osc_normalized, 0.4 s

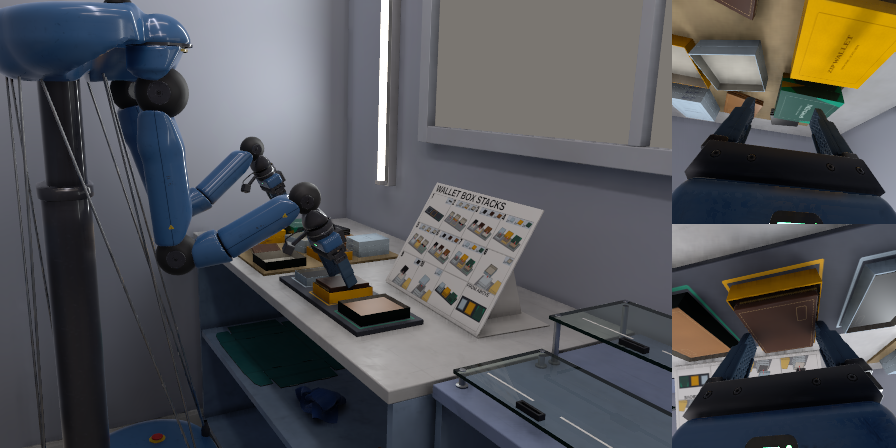R 474 -310 61, 43 0 -90, -1 100 -1, 84. L 546 258 129, 48 3 -88, -5 100 0, 78. Base. Camera -191 -1632 513, 43 88 -21, 90 -44 1

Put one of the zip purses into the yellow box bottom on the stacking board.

[0.003, 0.001, -0.013, 0.000, 0.000, 0.000, -1.00, 0.000, 0.000, 0.000, 0.000, 0.000, 0.000, -0.66, 0.000, 0.000, 0.000]
